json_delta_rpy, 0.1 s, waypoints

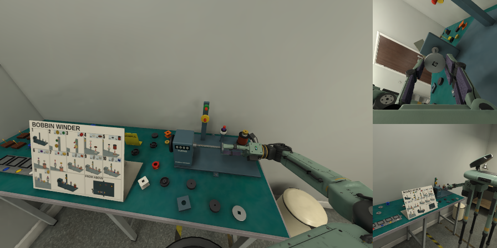R 676 -114 117, -1 100 0, 47 0 -88, 48. Base. Camera 243 12 553, 80 11 -58, 14 -99 0

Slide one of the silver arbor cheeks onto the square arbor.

{"arm": {"position": {"x": 1.5, "y": 25.5, "z": 0.0}, "rotation": {"roll": 0.0, "pitch": 0.0, "yaw": 0.3}, "grip": 0.33}, "base": {"forward": 0.0, "left": -0.3, "turn_left": 0.0}}
